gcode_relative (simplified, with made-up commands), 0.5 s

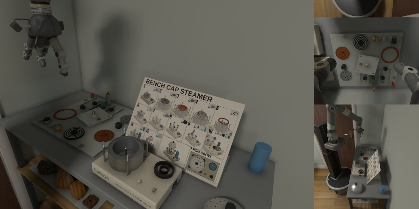R 346 284 1123, 0 0 -100, -38 93 0, 118, tips 0 -74 176, 30 125 157, 0 67 178, -30 125 157. Base. Camera 282 -511 1342, 51 73 -45, 84 -54 7

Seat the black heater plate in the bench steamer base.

G91 G1 X4.8 Y-2.2 Z-30.9 A-0.1 B-0.2 C6.0 S81.1
M100 (thumb) 0.0 12.3 0.2
M100 (middle) 0.0 -18.5 -5.0
